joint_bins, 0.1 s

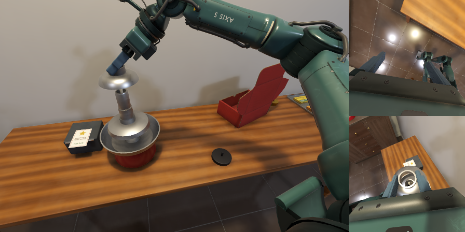R joints 105 41 -84 91 -67 58 -15, 544 -59 358, 31 68 -67, 91 -42 0, 45. L joints 44 87 -18 106 95 -115 19, 342 471 269, 0 0 -100, 0 -100 0, 110. Torso joints 335. Base. Head -24 39. Camera 108 -35 514, 71 -32 -63, -41 -91 0

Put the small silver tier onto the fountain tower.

126 128 127 129 126 126 128 82 128 128 128 128 128 128 128 255 128 128 128 128 128 128
